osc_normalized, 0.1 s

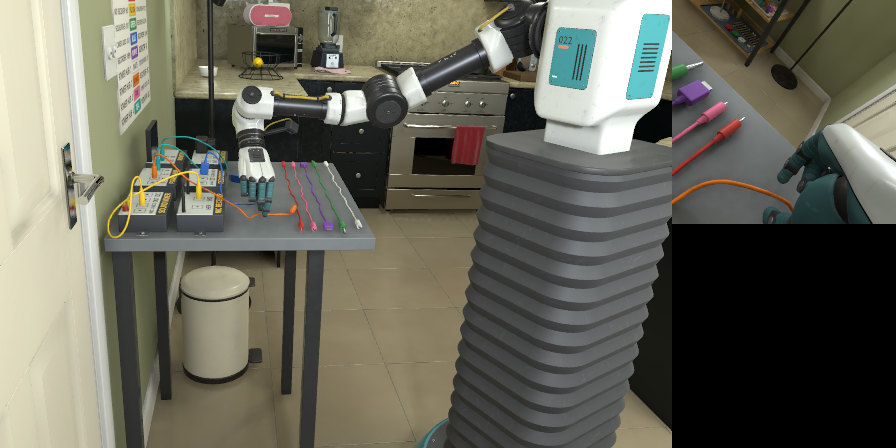R 503 -436 887, 0 0 -100, 27 96 0, 14, tips 15 26 124, 16 67 125, 6 43 75, -10 40 66, -22 39 60. Base. Camera 1128 730 1338, -55 -76 -34, -82 56 6

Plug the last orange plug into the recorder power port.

[0.001, -0.001, -0.017, 0.000, 0.000, 0.000, 0.71, 0.000, 0.000, 0.000, 0.000, 0.000, 0.000, 0.000, 0.000, 0.000, 0.000, 0.000, 0.000, 0.000, 0.000, 0.000, 0.000, 0.000, 0.000]
